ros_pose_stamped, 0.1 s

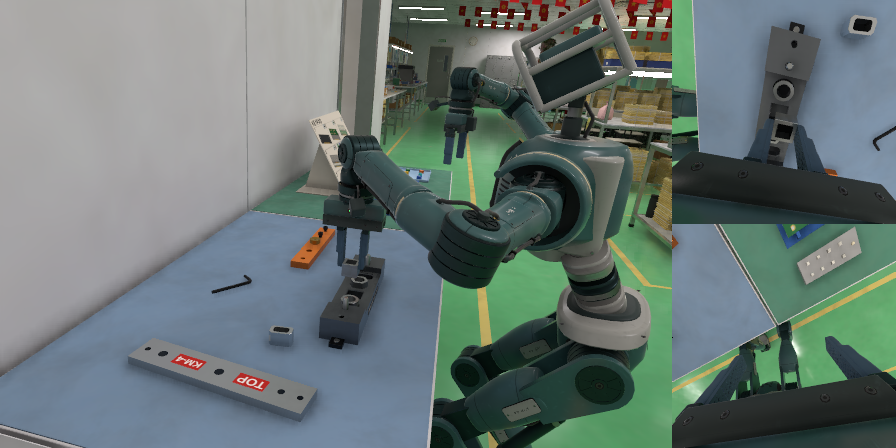R 317 -178 227, 0 0 -100, 0 -100 0, 110. L 336 379 102, 0 0 -100, 96 27 0, 29. Base. Camera -30 1109 458, 46 -83 -33, -86 -50 5
right_pose: {position: {x: 0.3166, y: -0.1783, z: 0.2271}, orientation: {x: -1.000, y: 0.000, z: 0.000, w: 0.000}}
right_gripper: {position: 0.1100}
left_pose: {position: {x: 0.3357, y: 0.3787, z: 0.1019}, orientation: {x: -0.606, y: -0.796, z: -0.002, w: 0.000}}
left_gripper: {position: 0.0293}
base: {forward: 0.0000, left: 0.0000, turn_left: 0.000}

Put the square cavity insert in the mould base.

right_pose: {position: {x: 0.3167, y: -0.1784, z: 0.2270}, orientation: {x: -1.000, y: 0.000, z: 0.000, w: 0.000}}
left_pose: {position: {x: 0.3281, y: 0.3731, z: 0.0808}, orientation: {x: -0.605, y: -0.796, z: 0.000, w: 0.001}}
left_gripper: {position: 0.0003}
base: {forward: 0.0001, left: 0.0000, turn_left: 0.000}
